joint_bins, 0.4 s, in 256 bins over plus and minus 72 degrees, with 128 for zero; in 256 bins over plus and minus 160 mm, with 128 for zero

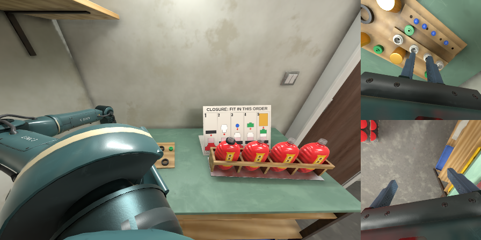R joints -23 124 36 115 -58 84 -140, 377 -298 343, 0 0 -100, 0 100 0, 110. L joints 92 132 -108 90 -91 74 -142, 61 678 105, 0 -1 -100, -98 18 0, 25. Torso joints 434. Base. Head 56 32. Camera 79 74 583, 47 70 -54, 83 -56 0

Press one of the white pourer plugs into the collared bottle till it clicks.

128 128 127 128 128 127 128 255 137 126 120 100 131 125 105 58 130 128 128 128 128 128
